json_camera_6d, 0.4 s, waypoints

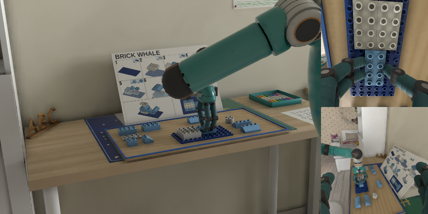R 513 -316 1431, -98 19 -3, -9 -32 94, 126, tips 0 -75 146, 12 74 147, -12 74 147. L 156 63 1396, 4 95 31, -31 -28 91, 25, tips 0 22 145, 12 -20 146, -12 -20 146. Base. Camera 1228, -5 -96 -27
{"right": {"position": [0.513, -0.316, 1.431], "rotation": [-0.165, -0.928, -0.335, -0.092, -0.323, 0.942], "gripper": 0.126, "thumb": [0.000, -0.075, 0.146], "index": [0.012, 0.074, 0.147], "middle": [-0.012, 0.074, 0.147]}, "left": {"position": [0.156, 0.063, 1.396], "rotation": [-0.948, 0.135, -0.287, -0.315, -0.282, 0.907], "gripper": 0.025, "thumb": [0.000, 0.022, 0.145], "index": [0.012, -0.020, 0.146], "middle": [-0.012, -0.020, 0.146]}, "base": [0.000, 0.000, 0.000]}

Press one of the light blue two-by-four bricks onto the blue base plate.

{"right": {"position": [0.513, -0.316, 1.432], "rotation": [-0.165, -0.928, -0.334, -0.092, -0.322, 0.942], "gripper": 0.126, "thumb": [0.000, -0.075, 0.146], "index": [0.012, 0.074, 0.147], "middle": [-0.012, 0.074, 0.147]}, "left": {"position": [0.158, 0.080, 1.397], "rotation": [-0.948, 0.135, -0.287, -0.314, -0.278, 0.908], "gripper": 0.010, "thumb": [0.000, -0.002, 0.134], "index": [0.012, -0.002, 0.139], "middle": [-0.012, -0.001, 0.139]}, "base": [0.000, 0.000, 0.000]}
